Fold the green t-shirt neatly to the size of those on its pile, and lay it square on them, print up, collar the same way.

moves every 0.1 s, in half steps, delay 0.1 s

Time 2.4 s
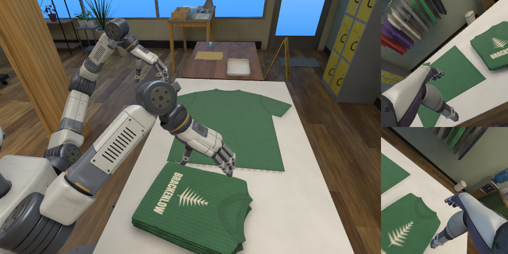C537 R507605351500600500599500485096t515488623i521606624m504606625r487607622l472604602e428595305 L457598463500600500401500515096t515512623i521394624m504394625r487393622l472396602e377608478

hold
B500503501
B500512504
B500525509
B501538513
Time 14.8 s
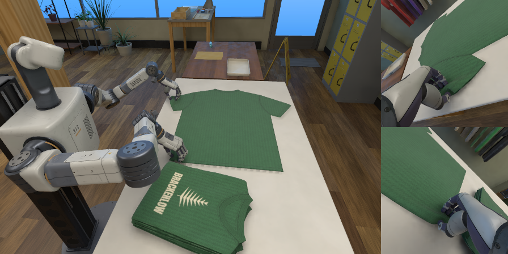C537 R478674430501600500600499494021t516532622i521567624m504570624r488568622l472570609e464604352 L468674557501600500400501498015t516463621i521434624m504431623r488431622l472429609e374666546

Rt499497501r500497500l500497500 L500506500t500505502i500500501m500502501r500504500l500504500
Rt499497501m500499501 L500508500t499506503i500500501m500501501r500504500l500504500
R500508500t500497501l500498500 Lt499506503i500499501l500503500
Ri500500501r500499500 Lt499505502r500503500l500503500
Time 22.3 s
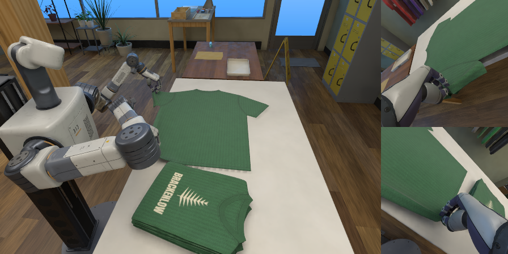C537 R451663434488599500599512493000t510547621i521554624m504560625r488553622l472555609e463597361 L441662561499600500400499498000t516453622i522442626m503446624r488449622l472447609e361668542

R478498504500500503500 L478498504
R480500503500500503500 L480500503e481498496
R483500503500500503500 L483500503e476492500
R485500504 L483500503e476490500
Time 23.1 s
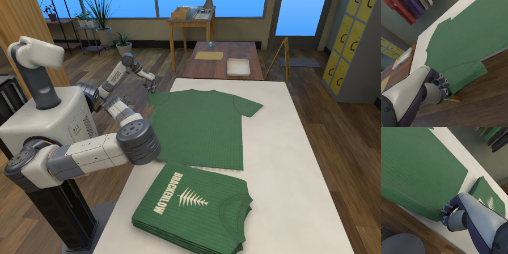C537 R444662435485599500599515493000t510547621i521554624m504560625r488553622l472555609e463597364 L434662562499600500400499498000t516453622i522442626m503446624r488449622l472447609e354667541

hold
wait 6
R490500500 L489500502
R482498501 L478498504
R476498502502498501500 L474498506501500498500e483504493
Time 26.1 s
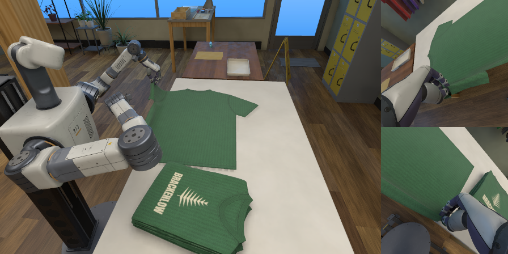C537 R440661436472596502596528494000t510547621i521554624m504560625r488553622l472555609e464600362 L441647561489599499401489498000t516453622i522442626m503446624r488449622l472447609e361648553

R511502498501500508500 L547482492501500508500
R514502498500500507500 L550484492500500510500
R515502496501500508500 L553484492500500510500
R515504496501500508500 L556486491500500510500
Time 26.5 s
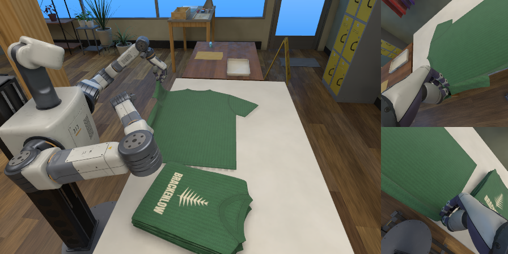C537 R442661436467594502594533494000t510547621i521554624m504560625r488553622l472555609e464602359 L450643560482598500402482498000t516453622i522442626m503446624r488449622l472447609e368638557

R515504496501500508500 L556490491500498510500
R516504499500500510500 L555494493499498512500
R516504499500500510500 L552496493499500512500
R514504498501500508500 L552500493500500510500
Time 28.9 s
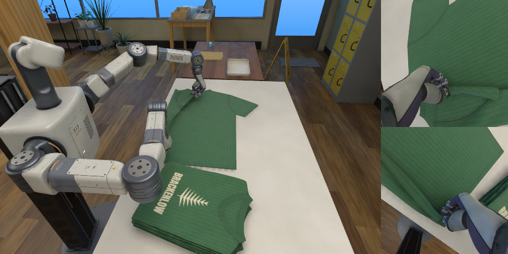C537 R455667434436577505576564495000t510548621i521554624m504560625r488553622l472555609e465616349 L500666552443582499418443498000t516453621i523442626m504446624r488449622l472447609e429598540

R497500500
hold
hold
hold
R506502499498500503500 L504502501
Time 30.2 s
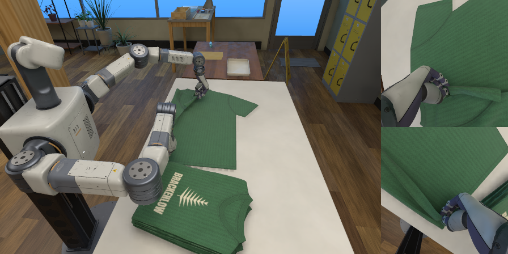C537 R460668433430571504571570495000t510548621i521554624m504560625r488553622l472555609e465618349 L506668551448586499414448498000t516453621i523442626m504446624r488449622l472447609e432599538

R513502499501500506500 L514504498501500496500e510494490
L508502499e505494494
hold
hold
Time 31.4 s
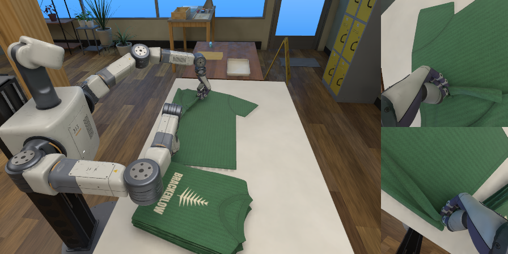C537 R462669433427568504568573495000t510547621i521554624m504560625r488554622l472556609e465620349 L509669551451587499413451498000t516453621i522441626m504445624r488448622l472446609e433599537

R497496500t505479504i500513501m500506500r500512500l500508500 L500498500t499521503i500492500m501488501r500488500l500491500
R499496502501500496500t505481503i500510501m500505500r500505500l500507500 L498498499501500498500i500494500m501492501r500493500l500493500
R499498502t501486501i500510500m500508500r500508500l500509500 Lt500514501i500491500m500491500r500490500l499489500
R500498500499500494500t500495500i500504500m500504500r500504500l500507500 L500500500500500497500t500504500i500496500m500496500r500495500l500492500
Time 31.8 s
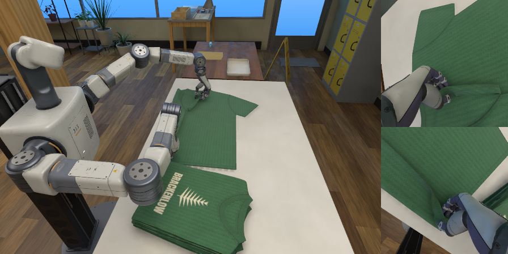C537 R462668433428570505569572495023t516527624i521566625m504565625r488565622l472565609e465619349 L509669551452588499412452498022t515472624i521435625m504435625r487436622l472436609e433599537

R498498499t499495500i500506500m500506500r500507500l500508500 L500500500t500505500i500493500m500494500r500492500l500491500
R500498500499500494500m500505500r500505500l500506500 L500500500500500497500m500496500r500495500
R500498500499500494500t500496500i500505500m500505500r500505500l500506500 L500498500t500505500i500495500m500495500r500495500l500495500
R499498502500500493500t500496500i500504500m500504500r500504500l500505500 L500498500500500497500t500505500i500496500m500496500r500496500l500496500
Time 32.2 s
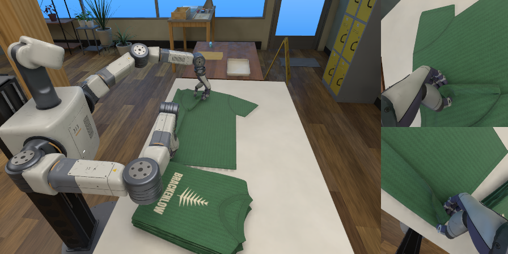C537 R462668433431572504572570495035t515522624i521572625m504572625r488573622l473574609e465618349 L509669551453588499412453498035t515478624i521428625m504428625r487427622l472426609e432598538

R497498500500500493500 L500498500501500496500
R498498499500500493500t500497500m500502500r500502500 Li500498500m500498500r500498500l501498500
R498498499499500494500 L500500500500500497500
R500498500500500493500t500499500 L500500500500500497500
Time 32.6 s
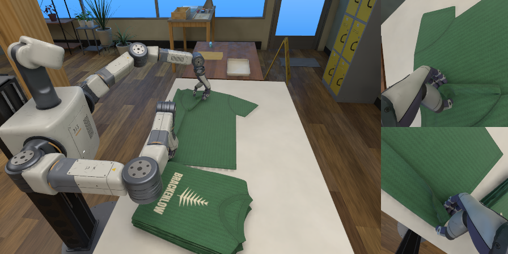C537 R462667433434575504575566495042t515518624i521576625m504575625r488576622l473578609e465617348 L509668551455589499411455498042t514482624i521425625m504425625r487424622l472422609e431598539

R503500500499500492500 L503500500501500496500
R506500499499500487500 L504500498502500494500
R508500499499498484500 L510500497500500493500
R514500498499500482500 L514500495500500490500
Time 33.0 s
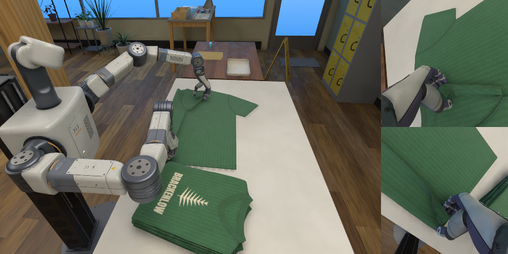C537 R463667433440580504579561495043t515517624i521576625m504576625r488576622l473578609e465615348 L510668551458591499409458498043t514482624i521424625m504424625r487424622l473422609e429597539

R520500497498500479500 L519500494499500487500
R522500496498500476500 L522500494499500487500
R525500496499500474500 L525498493499500487500
R525502496499500474500 L526500492501500486500
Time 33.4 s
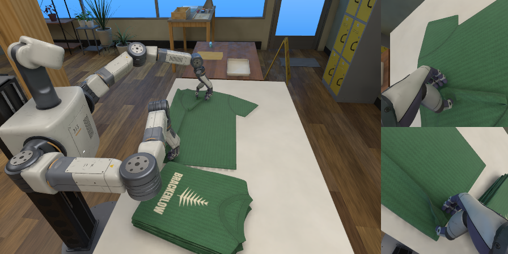C537 R467668432452588503587548494043t515517624i521576625m504576625r488576622l473578609e465613348 L514668550465594499406465498043t514482624i521424625m504424625r487424622l473422609e429597540

R528502496499500474500 L526500492501500486500
R528500496499500474500 L525500493501500486500
R529500494498500476500 L524498495501500486500
R529498494498500479500 L522498494499500487500e501492496
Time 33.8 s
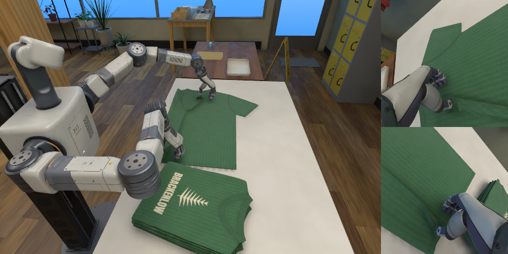C537 R473668431468595502594532494043t515517624i521576625m504576625r488576622l473578609e465610348 L519668548475597499403475498043t515482624i521424625m504424625r487424622l473422609e429598540

R531494495499500482500 L522494494499500487500
R531490495499502482500 L522488494501500488500
R534486495499502482500 L521484495501498488500
R535482496500502483500 L521480495499500487500
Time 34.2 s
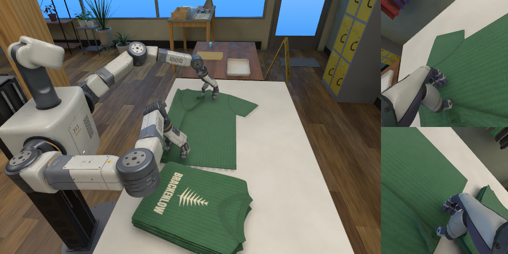C537 R480667430481598501598519493043t515517624i521576625m504576625r488576622l473579609e464608347 L524667547483599499402483498043t515482624i521424625m504424625r487424622l473422609e429597539

R536478494499502484500 L519476494499500487500
R535476493498502486500 L516474495501500488500
R535476493499502487500 L515474496501500488500
R534474495499502487500 L514472495500500490500
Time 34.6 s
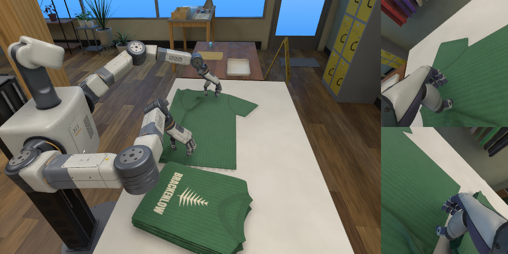C537 R486663429490599501599510492043t515517624i521576625m504576625r488576622l473578609e464605347 L528663546490600500401490498043t515482624i521424625m504424625r487424622l473422609e428596539

R534470495500502490500 L512470497500500490500
R531466495499502492500 L511468495500500493500
R531462495500502493500 L510466497500500493500
R528460496499502494500 L510464497500500493500
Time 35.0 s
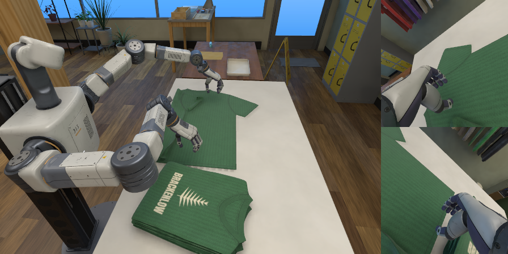C537 R493658428497600500600503491043t515517624i521576625m504576625r488576622l473579609e463602347 L530657545497600500400497498043t514482624i521424625m504424625r487424622l473422609e427594540

R520474497 L506476499
R508488499500500497500
L500498500
hold
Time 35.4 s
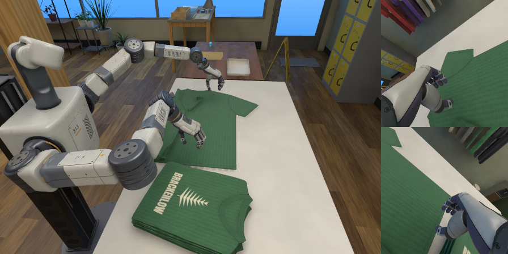C537 R497652427500600500600500490043t515517624i521576625m504576625r488576622l473579609e462599347 L532652545500600500400500498043t514482624i521424625m504424625r487424622l473422609e427592540

hold
R486500502500500503500 L488500499499500502500
R473500503500500507500 L476502500499502504500
R459500505500500510500 L464502501500504507500
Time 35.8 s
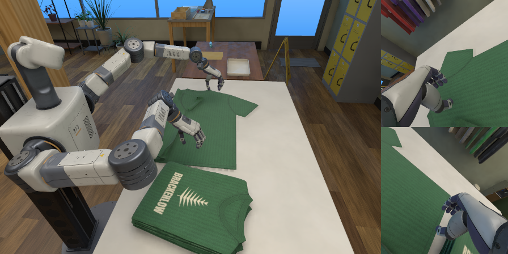C537 R496652427499600500599501490043t515517624i521576625m504576625r488576622l473579609e462599346 L530652545499600499400499498043t515482624i521424625m504424625r487424622l473422609e426592540

R455500504500500510500 L460502501501504508500e475488511
R451502506502500511500 L457502501500504510500e472488512
R449502505502500511500 L454502499500506510500e471490513
R446504506501500513500 L450504501499506512500
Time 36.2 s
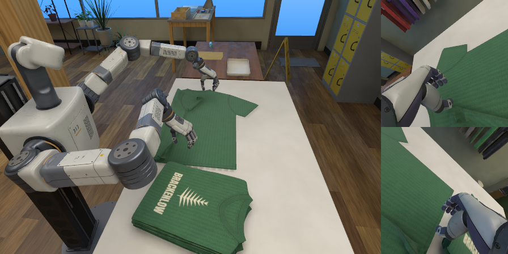C537 R486652428492600501599508490043t515517624i521576625m504576625r488576622l473579609e462599347 L522653545493600500400493501043t515482624i521424625m504424625r487424622l473422609e421590542

R444504506501500516500 L448506500501506513500
R441504507501500516500 L447508501501504513500
R441504507501502516500 L448508500501504513500
R441506507501502516500 L448510500501506513500
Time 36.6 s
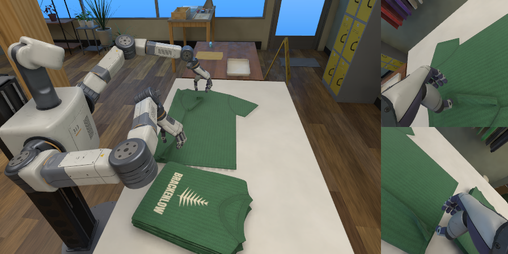C537 R476653429484599502598517490043t515517624i521576625m504576625r488576622l473579609e463600347 L513654545486599501401486504043t515482624i521424625m504424625r487424622l473422609e415589546

R443506508501502516500 L448510500501506513500
R444508506501500516500 L448512500501506513500
R444510506503500517500 L448514500501504513500
R442514505501502518500 L447520501501504516500
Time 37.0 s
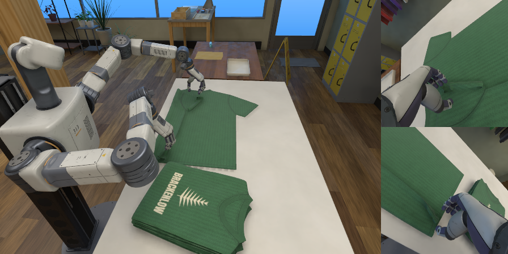C537 R464654431474596503596526489043t515517624i521576625m504576625r488576622l473579609e463601349 L502656545478598502403478507043t515482624i521424625m504424625r487424622l473422609e409590549

R442520505501504518500 L447524501501504516500
R446528506503504517500 L453528500501504513500
R455534504502504514500 L463532500500504510500
R469536502502504511500 L476532500
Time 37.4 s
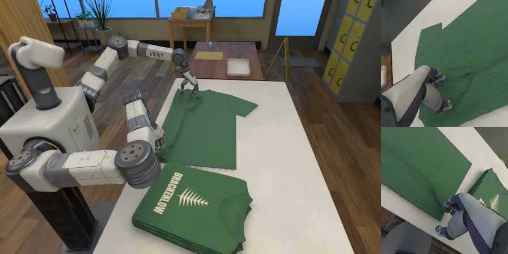C537 R451659432462592505591539488043t515517624i521576625m504576625r488576622l473579609e464604351 L491661545469595503406469510043t515482624i521424625m504424625r487424622l473422609e403592551

R483536500 L487534498502502504500
R494536501 L497532498
R500532500 L501530498
R500522500 L500520500
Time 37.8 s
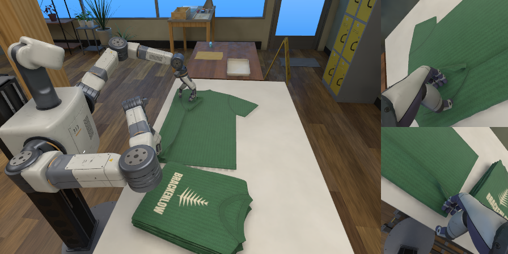C537 R448666432458591506590542486043t515517624i521576625m504576625r488576622l473579609e465609351 L488667545466594504407466511043t515482624i521424625m504424625r487424622l473422609e403594552

L500508500
hold
hold
hold
R508500499 L511500498
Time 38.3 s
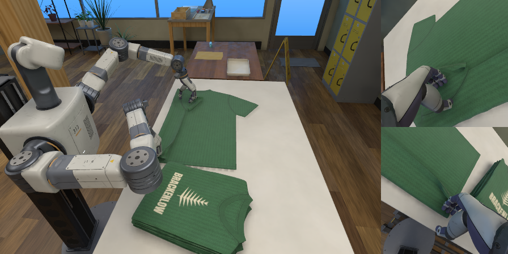C537 R448667432458591506590542486043t515517624i521576625m504576625r488576622l473579609e465610351 L488669545467594504407466511043t515482624i521424625m504424625r487424622l473422609e403594552

R514502498 L521500495
R518502496 L527500493
R518502496 L527502493
R518502499 L527502493498500499500
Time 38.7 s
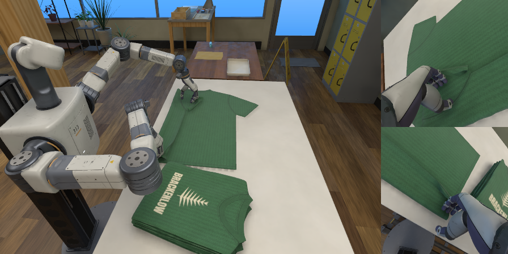C537 R450668432458591506590542486043t515517624i521576625m504576625r488576622l473579609e465611351 L492669544466594504407466511043t515482624i521424625m504424625r487424622l473422609e407593551

R518502499 L527500493
R518502499e499496494 L526500494
R520500497e499494492 L527500493
R520500497 L526502494
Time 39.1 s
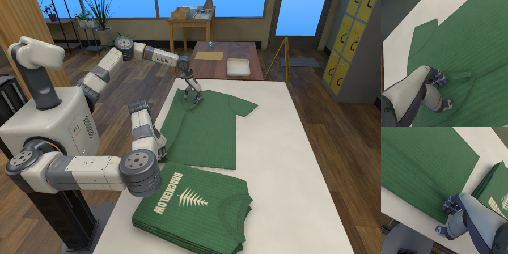C537 R454668431458591506590542487043t515517624i521576625m504576625r488576622l473579609e465611349 L497669543467594504406467511043t515482624i521424625m504424625r487424622l473422609e412592548

R518500496 L527502493
R520500497 L527500493
R520502497 L527500493500500497500
R520502497 L526500494
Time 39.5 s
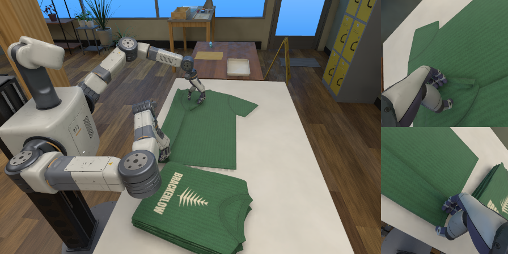C537 R458668431458591506590542486043t515517624i521576625m504576625r488576622l473579609e465610348 L502669541467594504406467511043t515482624i521424625m504424625r487424622l473422609e418592545

R517502497 L526502494
R518500499 L525502493
R520500497 L525502493
R520500497500500497500 L525500493500500497500
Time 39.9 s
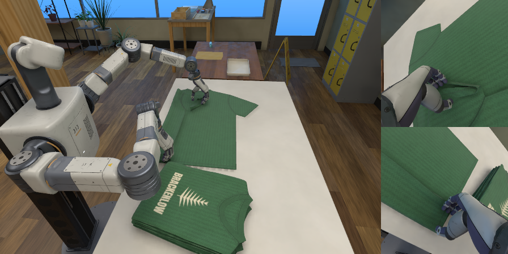C537 R461668430458591506590542487043t515517624i521576625m504576625r488576622l473579609e464611347 L508670540468595503406468511043t515482624i521424625m504424625r487424622l473422609e422593543

R518502496 L525502493
R520500497 L526500494
R522500496500500497500 L527500493500500497500
R522500496 L527500493
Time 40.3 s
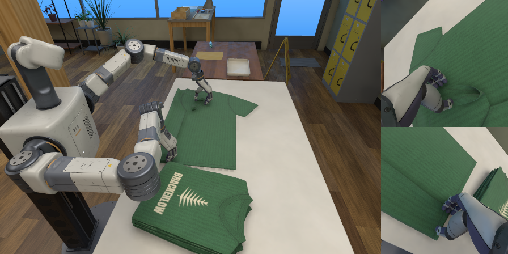C537 R464668430459591506590541486043t515517624i521576625m504576625r488576622l473579609e464611346 L512670539469595503406469512043t515482624i521424625m504424625r487424622l473422609e427594540

R524500498500500497500 L526500492500498497500
R528496496499502494500 L527496493499498494500
R534492495498500489500 L529492491500500490500
R536482494497500480500 L530484492499500487500
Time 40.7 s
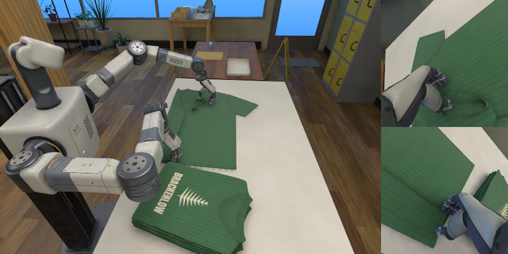C537 R470668429461592506591539486043t515517624i521576625m504576625r488576622l473579609e464610346 L518669537471596503405471511043t515482624i521424625m504424625r487424622l473422609e431595537

R538474495496500475500 L529474491497500483500
R536466494496500472500 L526468492497500480500
R534466495497500473500 L520466492498500479500
R531462495496500475500 L516460495499500482500
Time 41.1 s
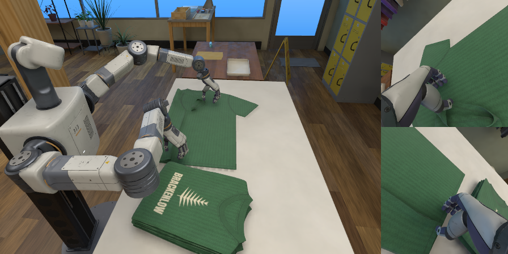C537 R478664428476597503596525485043t515517624i521576625m504576625r488576622l473579609e464606346 L524665535481598501402481511043t515482624i521424625m504424625r487424622l473422609e430594537

R531460495496500475500 L514456495499500482500
R528456496496500475500 L514448495497500480500
R522454496496500475500 L508450496499500482500
R514468498 L504464498498500489500
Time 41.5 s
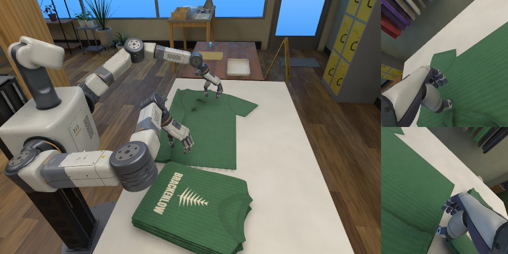C537 R485656427493600501599507485043t515517624i521576625m504576625r488576622l473579609e463600346 L528657534494600500401494512043t515482624i521424625m504424625r487424622l473422609e426592539

L501486498499500494500
hold
R502500501500500500500 L502502501
R500500500
